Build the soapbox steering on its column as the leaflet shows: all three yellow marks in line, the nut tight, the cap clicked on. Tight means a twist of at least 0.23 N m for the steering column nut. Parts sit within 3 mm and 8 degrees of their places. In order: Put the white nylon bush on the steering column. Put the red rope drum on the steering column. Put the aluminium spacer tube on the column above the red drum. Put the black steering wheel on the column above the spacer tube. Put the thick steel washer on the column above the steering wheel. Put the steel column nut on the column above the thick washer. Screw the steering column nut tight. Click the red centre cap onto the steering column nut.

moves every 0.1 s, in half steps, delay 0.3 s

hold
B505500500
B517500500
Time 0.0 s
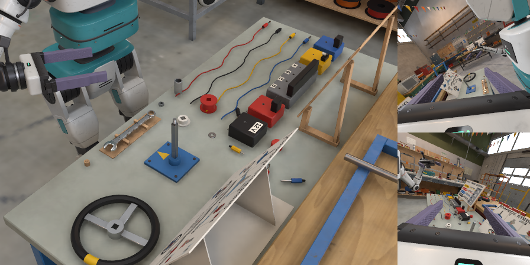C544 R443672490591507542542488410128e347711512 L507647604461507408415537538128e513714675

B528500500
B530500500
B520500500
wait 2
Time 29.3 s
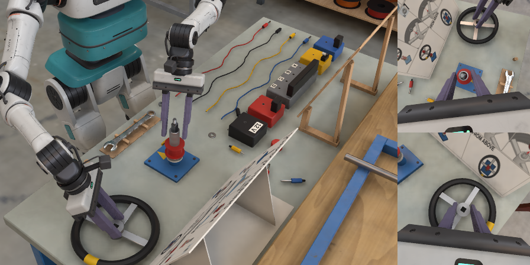C544 R459746421542591500500500400041e387690482 L490723480494591459401500515044e514674580

R506422508500528500500 L514428554500492500512
R508416510500532500500 L524436573500486500500
R508418512500534498500 L533454587500480500500
R509424516500536498500 L541482595502474502500
R511426520500534500500 L545504597502472502500
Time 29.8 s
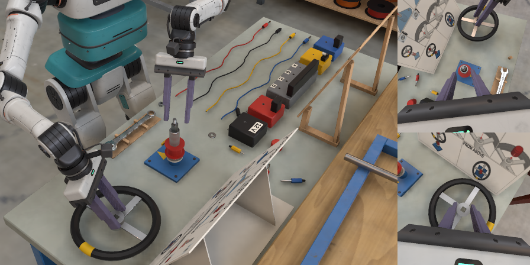C544 R460733422541591492482500402041e383689482 L493710490496591458401500510044e524669587

R513432522500534500500 L547518598502470500500e544526571
R515436524500534498500 L549526596502470500500
R517440529500534498500 L547530594502470500500
R517444533502534500500 L543530589502472500500
R519450539502536500500e540494499 L534524569502478500500
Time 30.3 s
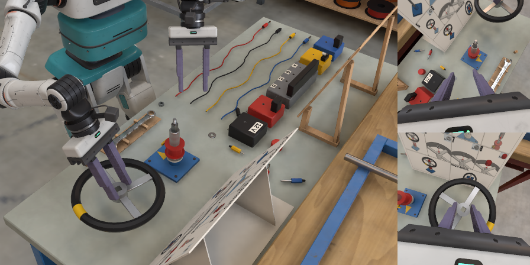C544 R462715427537591479452499412041e382685481 L504708513505590457401500488056e536672603

R523456541500536500500e536490499 L523516545502484500500
R525464545500534500500e528472495 L509508522
R526468551500534500500e526466495 L502502508
R530474557500534498500e530462495
R532482561500534498500e536460497
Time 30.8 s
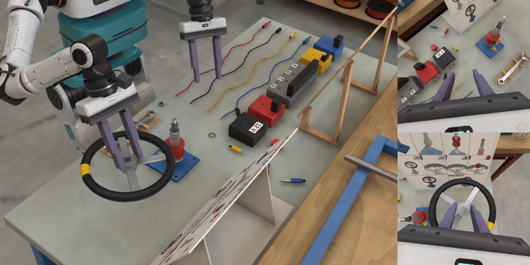C544 R468701436528591468425500434041e391682480 L514714533515590460406500465056e542677620

R534490567502534500500e542462501
R538494573502534500500e550460506 L500500500
R538496575500534500500e550452508
R538498577500534498500e554450512
R538498575500536498500e559450518 Le500500500
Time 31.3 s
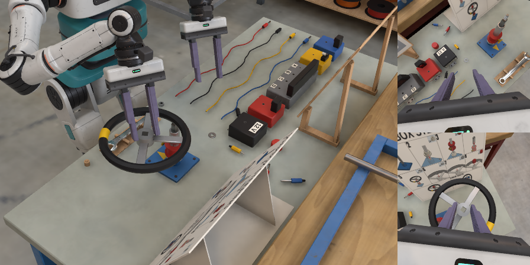C544 R476695452515591461407500463041e401672479 L514714534515591460406500465056e543677621

R536500573502536500500e565448526
R532510565502534500500e553458526
R524518551500530498500e543468523
R513522528500524498500e524480515
R504522512500516500500e514494508
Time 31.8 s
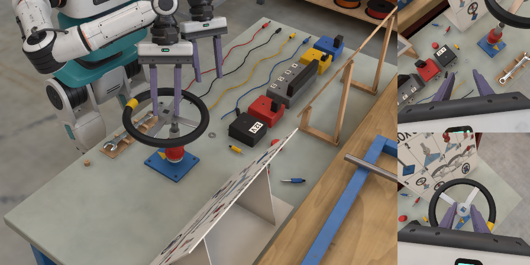C544 R487695473501591458400499497041e417658483 L514714534515591460406500465056e542677621

R500514502e504502502
Re500500500
hold
hold
R500504500
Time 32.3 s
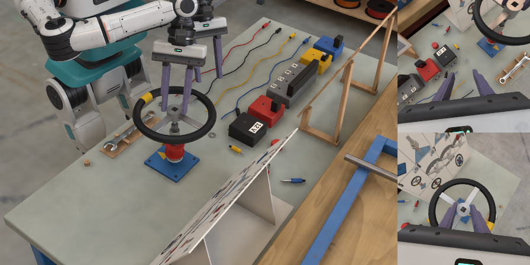C544 R490701480493591458401500516041e424654487 L514714534515591460406500465056e542677621

R500512498e500496500
R500518498500502500500e498492500
R500518500e494496498
R500518502e494496498
R500520502e500496500
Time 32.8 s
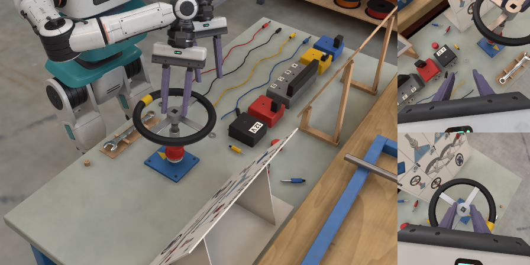C544 R490703480493591458401500516041e424654487 L514714534515591460406500465056e543677621

R500518502e498496500
R500518502e498494500
R500516500e498494500
R500514500e500498500
Re500498500
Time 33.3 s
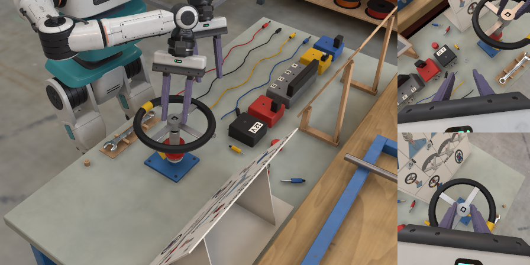C544 R490709480493591458401500517041e423653487 L514714534515591460406500465056e543677621

hold
hold
R500502500500500500517
hold
hold
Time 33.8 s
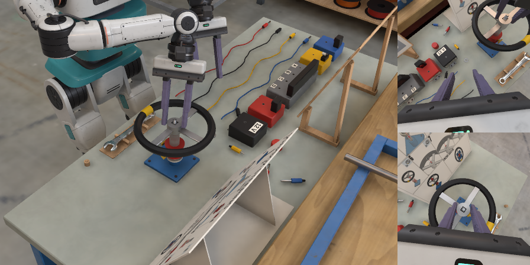C544 R490712479493591458401500517041e423652487 L514714534515591460406500465056e543677621

hold
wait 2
R500498500 L500502498500500500480
R498486500500498500500 L502512488
R494472500500496500500 L505528476
R476458501500490500500e466460491 L509552458498500498500
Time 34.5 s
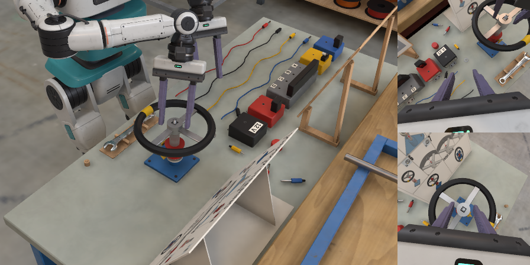C544 R490712479493591458401500517058e423652487 L514714534515591460406500465056e543677621

R452452500500482500500e441450482 L512570440496498498500
R428466502500474500500 L512578434494498498500
R414486501502470500500 L512578434
R410496501502468500500 L510574446496500498500
R410496503500468502500 L507566460494500498500
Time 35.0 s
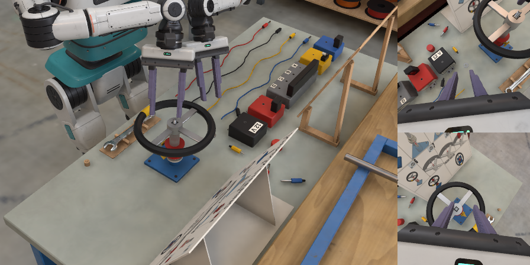C544 R483703480498590457400500506058e416645485 L517727523516590460407500464036e540682616

R408496503500470502500 L505554474
R408496503502470502500 L505538484
R412496503502470502500 L502520492
R418496503500472502500 L500506496
R440498504500480502500
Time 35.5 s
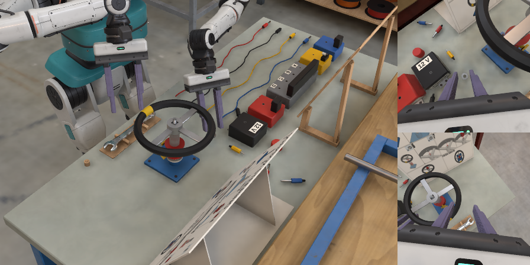C544 R458701481511590459403501476058e385646478 L519745512517589457407500464036e534690611

R462500501500488502500
R482500499500494502500
hold
hold
hold
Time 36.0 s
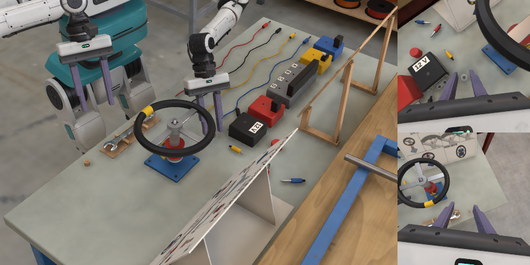C544 R441701482519590461410500457058e358652483 L519747511517588457407500464036e534691610

L502506500
L502512500
L500514500
L500512500
hold
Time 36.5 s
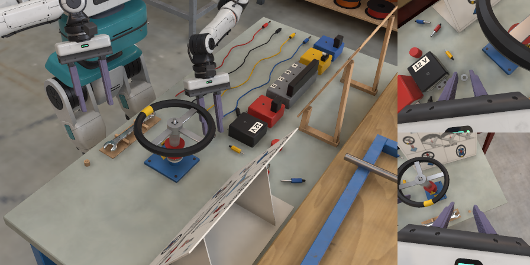C544 R441701482518590462410500457058e359652483 L519748511517588457407500464036e534692610

L500502500
L500502500498500500464
hold
hold
hold
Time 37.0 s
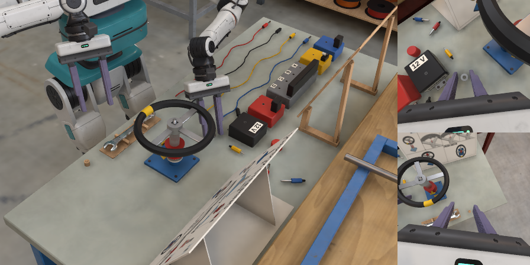C544 R441701482518591462410500457058e359652483 L519750511517588456407500464036e533693611

hold
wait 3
L500484498
L500464498
L500434500502504500500
L500414502502506500500
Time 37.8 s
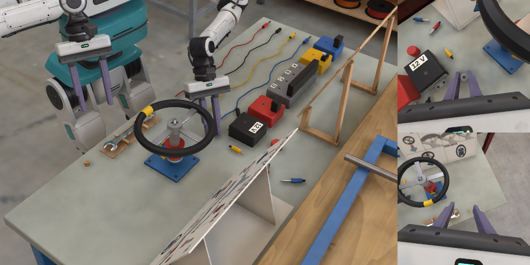C544 R441701482518591462410500457058e359652483 L519750511517588456407500464022e533693611

L498400500500506500500
L498398498500506500500
L494398494500506500500
L488400488502508500500
L477408473502508500500
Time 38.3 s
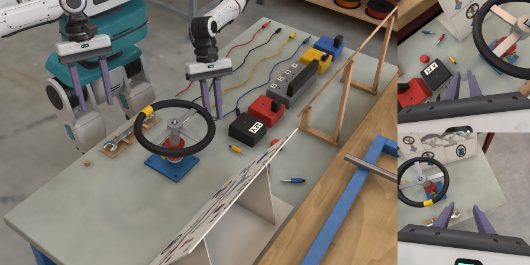C544 R441701482518591462410500457058e359652483 L519731511516588455405500467022e536684609

L463418459500508500500
L450440442500508500500
L440464430498508500500
L434484424498508500500
L432496424498506500500
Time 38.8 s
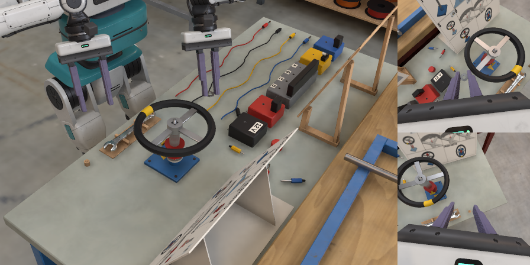C544 R441701482518591461410500457058e359652483 L514705505512588455403500474022e534670600

L436506428498506500500
L444516436498506500500
L465526459496504500500
L487532482496504500500
L498522496
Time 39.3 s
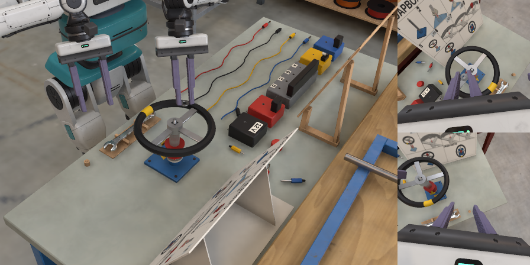C544 R441701482518590461410500457058e359652483 L496700485509589455402500481022e518663582

hold
hold
L502508500
L502514498
L502516498
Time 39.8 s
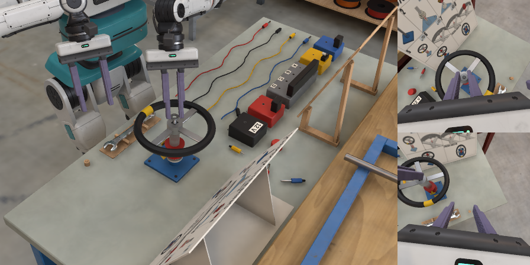C544 R441701482518591462410500457058e359652483 L491706480507588453401499484022e514666578

L500516500
L500514500
L500512500
hold
hold
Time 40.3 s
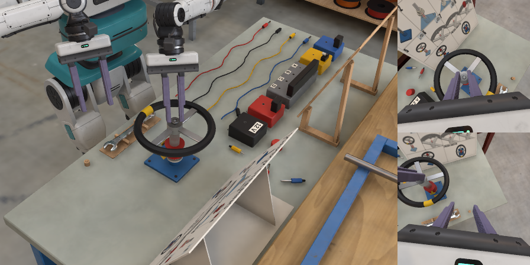C544 R441701482518591462410500457058e359652483 L491709479507588453401499484022e514667579

hold
L500502500502500500518
hold
L500502500500500500500
hold
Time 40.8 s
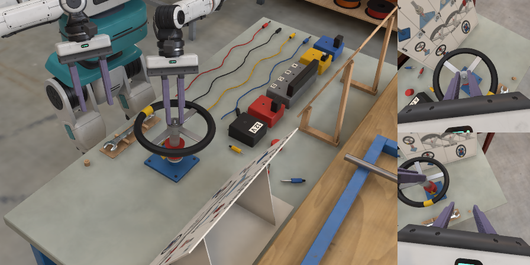C544 R441701482518591462410500457058e359652483 L491710479507588453401500484022e514668579

hold
hold
R504504506502496500481 L500494504500498500500
R511512520504492502500 L502482510500496500500
R523526541504484506500 L513464522502492500516
R536540565506474510500e555490484 L535454541502484502500
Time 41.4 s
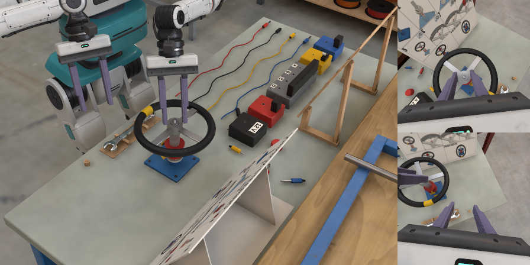C544 R441701482518591462410500457058e359652483 L491710479508588453401500484040e514668579

R545546579510468512500e571490482 L560468548502480502500
R547548586510466512500e583494485 L583496545502482500500
R547552586510466512500e592500489 L591516541504484500500
R547552586510466512500e594502493 L595522541504484500500
R545550585512466512500 L595522541502484500500
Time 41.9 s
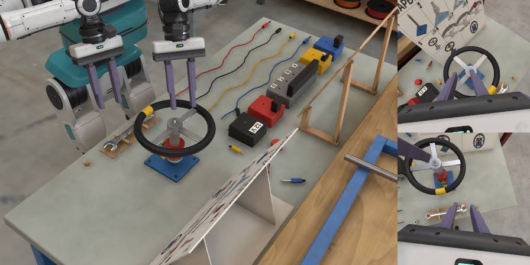C544 R449709495518594470420496440039e371650479 L499702488512589455404499473050e520665583

R545550585512466512500 L593524541502484502500
R545550585510466512500 L593524541502484502500
R545550585510466510500 L595522539502482500500
R545550583510468510500 L593522539502482500500
R543550581510468512500 L589522539502484500500
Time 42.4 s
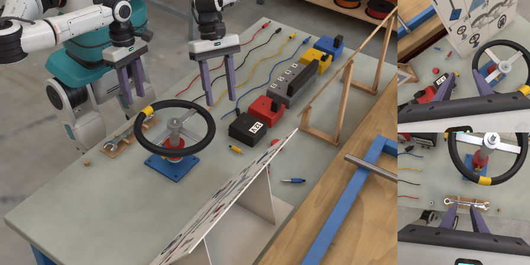C544 R462723519513598484444494417039e398652478 L524707499518590459409499458056e531668596

R538552573510468510500 L575518534502488500500
R528556557510470508500 L553512524502492500500
R519552539508476506500e537526523 L528506511502494500500
R511542522506484504500e523520517 L510502504
R506526512504490502500
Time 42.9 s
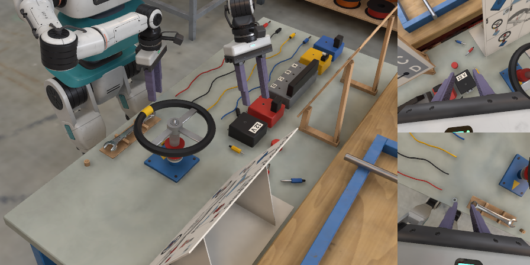C544 R475739543503600496476497403039e427663488 L550714510523591464417499445056e538671607

R502512504 L500500500
hold
hold
hold
R500506500500500500494
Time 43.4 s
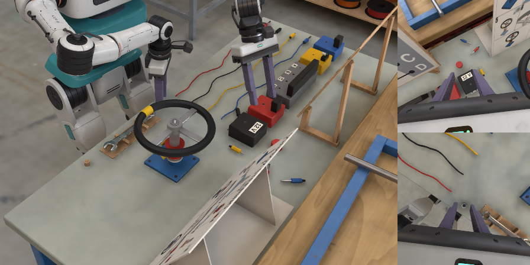C544 R477747548500600500487500401039e430666490 L553714511524591466418500443056e538671607

R500514498
R500518498
R500516500500500500504
R500510500
hold
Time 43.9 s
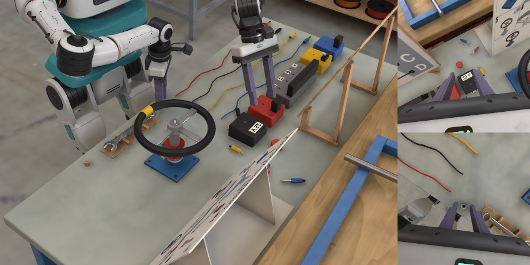C544 R477749547500600500487500401036e430667490 L553714511524591466418500443056e538671607

hold
R500500500500500500467
hold
hold
hold
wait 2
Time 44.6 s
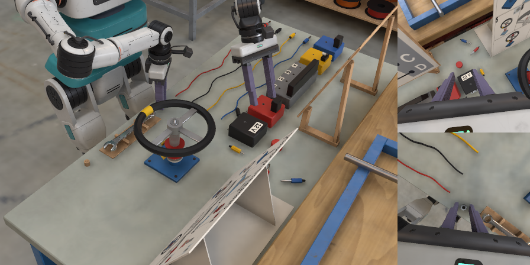C544 R477751547500600500487500401033e430669490 L553714511524591466418500443056e538671607

hold
hold
R502486498500498500500
R502466496500494500500
R502438492500490500500
R502416488500486500500
